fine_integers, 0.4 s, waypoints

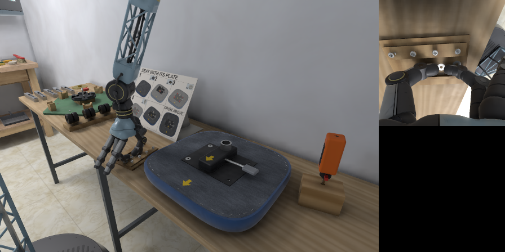R 440 77 792, 0 0 -100, -85 -53 0, 9, tips 0 -18 158, 30 125 157, 0 14 161, -30 125 157. Base. Camera 424 -736 1288, 28 86 -43, 95 -31 -2
43981,7742,79227,27506,-15147,-35,911,0,-1824,15828,3034,12456,15714,0,1417,16063,-3035,12467,15701,0,0,0

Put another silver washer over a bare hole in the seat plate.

44089,7696,80176,27508,-15147,-33,0,0,-1524,15728,3034,11334,16570,0,1097,15810,-3034,11391,16510,3,0,-3
